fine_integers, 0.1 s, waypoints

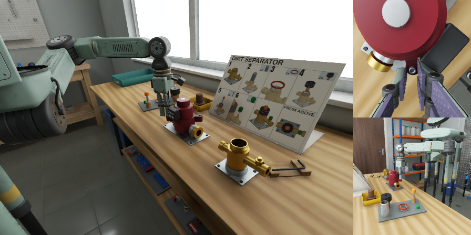R 631 -26 94, 0 0 -100, -93 -37 0, 15. Base. Camera 178 -501 390, 65 61 -45, 65 -75 -7
63101,-2641,9441,26004,-17620,-11,1468,0,0,0

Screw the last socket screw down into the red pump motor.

63143,-2708,9457,25926,-17703,6,770,13,0,-1
